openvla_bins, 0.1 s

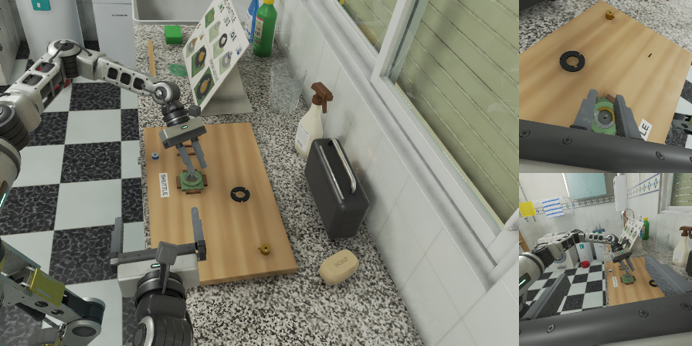R -166 79 705, -20 -66 72, 98 -12 16, 110. L -167 -18 1154, 37 92 10, -79 37 -49, 26. Base. Camera 1798, 11 -70 -70

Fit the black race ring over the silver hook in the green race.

128 128 128 128 128 128 255 132 128 126 130 117 119 74 128 128 128
